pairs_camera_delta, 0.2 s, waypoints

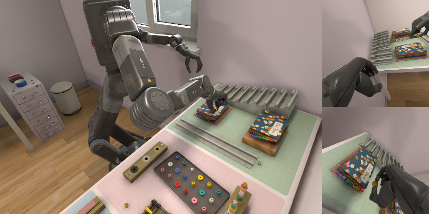R 270 18 881, 31 84 45, 65 -53 55, 7, tips 18 32 106, 18 63 107, 6 45 65, -10 42 58, -22 41 53. L 207 -228 1156, 11 96 26, -92 0 39, 31, tips 15 -24 124, 21 -70 125, 4 -69 125, -12 -70 122, -28 -72 109. Base. Camera 644, -7 -79 -60

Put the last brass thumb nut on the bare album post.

R: position x=+11 y=-36 z=+41 rotation rx=-0.2 ry=-8.5 rz=-6.2 grip=-7 thumb thumb_x=+0 thumb_y=+3 thumb_z=-1 index index_x=+1 index_y=-4 index_z=-2 middle middle_x=+0 middle_y=+0 middle_z=-1 ring ring_x=+0 ring_y=+0 ring_z=+0 little little_x=+0 little_y=+0 little_z=+0 | L: position x=+0 y=+0 z=+0 index index_x=+0 index_y=+0 index_z=+0 middle middle_x=+0 middle_y=+0 middle_z=+0 little little_x=+0 little_y=+0 little_z=+0 | base forward=+0 left=+0 turn_left=+0.0
